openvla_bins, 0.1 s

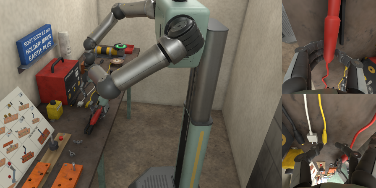R -321 7 1554, -2 98 21, 100 2 2, 31, tips 0 -26 145, 23 103 129, 0 23 146, -23 103 129. L -249 109 1433, -22 77 59, -95 -30 4, 25, tips 0 23 144, 23 -20 147, 0 -21 146, -23 -19 146. Base. Camera 900, 3 -85 -53

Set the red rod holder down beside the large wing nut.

128 128 128 128 128 128 64 128 128 128 128 128 128 128 128 128 128 128 128 133 134 112 129 125 125 22 128 128 128 128 128 128 128 128 128 128 128 128 128 128 128
